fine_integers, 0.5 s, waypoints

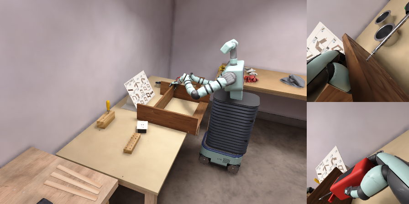R 624 -110 851, 11 99 1, 99 -11 0, 36, tips 13 15 104, 17 64 105, 3 63 105. L 623 116 826, 15 0 -99, -99 0 -15, 12, tips 11 -27 104, 16 -51 105, 2 -52 104. Base. Camera 26 2137 1787, 33 -82 -47, -92 -39 4
62380,-10977,85100,-12757,-11488,-12979,3649,1280,1451,10426,1678,6403,10517,316,6318,10467,62331,11648,82630,-21426,21388,-1577,1224,1070,-2657,10389,1615,-5109,10506,173,-5174,10428,0,0,0

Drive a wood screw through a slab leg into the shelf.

62302,-10042,85147,-12721,-11513,-12959,2189,1383,4350,9526,1777,5503,10417,379,4944,10058,62274,11321,82846,-21425,21407,-1620,0,1940,-6885,7594,1660,-1947,8522,422,-3553,9545,-5,-5,1
